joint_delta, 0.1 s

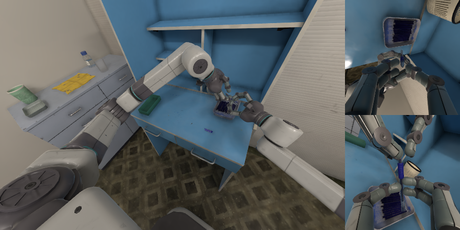R joints 63 29 -72 95 -1 -6 107, 715 88 121, 57 82 -10, 68 -40 61, 1, tips 0 -11 129, 12 8 130, -12 8 130. L joints 77 43 -47 100 -111 75 44, 680 108 178, 47 -42 -78, 87 10 48, 12, tips 0 15 146, 12 -14 147, -12 -14 147. Torso joints 134. Camera 225 49 535, 50 45 -74, 52 -84 -15

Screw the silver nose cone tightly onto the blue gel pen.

R500500500500500500500499t500515490i500487491m500486491 L480485530498482517777501t500501500i500500500m500500500
